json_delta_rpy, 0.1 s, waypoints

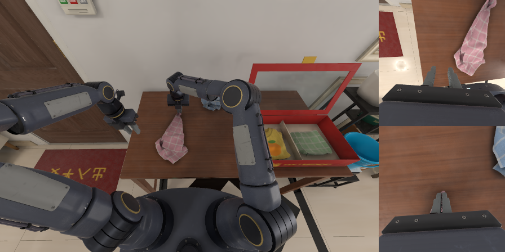R 595 58 37, 14 0 -99, 1 -100 0, 2. L 392 248 128, 0 -18 -98, -8 -98 18, 30. Base. Head 0 54. Camera 46 2 651, 58 0 -81, 0 -100 0

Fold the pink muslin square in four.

{"right": {"position": {"x": -0.2, "y": -0.6, "z": 0.5}, "rotation": {"roll": 0.3, "pitch": -0.3, "yaw": 0.0}, "grip": 0.01}, "left": {"position": {"x": -7.2, "y": -69.6, "z": -29.7}, "rotation": {"roll": 4.5, "pitch": -0.6, "yaw": -5.9}}, "base": {"forward": 0.0, "left": 0.7, "turn_left": 0.0}, "head": {"pan": 0.8, "tilt": 0.0}}
